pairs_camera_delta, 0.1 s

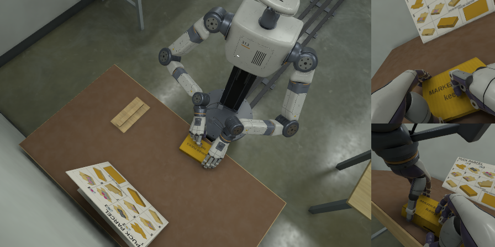R 89 96 1417, 17 79 59, -34 61 -72, 28, tips 16 17 106, 16 77 108, 6 43 75, -10 40 66, -22 39 60. L 118 154 1393, -24 35 91, 43 -80 42, 96, tips 13 0 125, 22 -112 120, 5 -114 121, -13 -109 120, -28 -107 100. Base. Camera 1360, 7 -38 -92

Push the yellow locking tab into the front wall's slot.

R: position x=-2 y=-2 z=+0 grip=-1 thumb thumb_x=+0 thumb_y=+0 thumb_z=+0 index index_x=-1 index_y=+1 index_z=+0 middle middle_x=+0 middle_y=+0 middle_z=+0 ring ring_x=+0 ring_y=+0 ring_z=+0 little little_x=+0 little_y=+0 little_z=+0 | L: rotation rx=+0.1 ry=+0.0 rz=+0.1 grip=-13 thumb thumb_x=+0 thumb_y=-14 thumb_z=+1 index index_x=+0 index_y=+9 index_z=+3 middle middle_x=+0 middle_y=+9 middle_z=+2 ring ring_x=+0 ring_y=+0 ring_z=+0 little little_x=+0 little_y=+0 little_z=+0
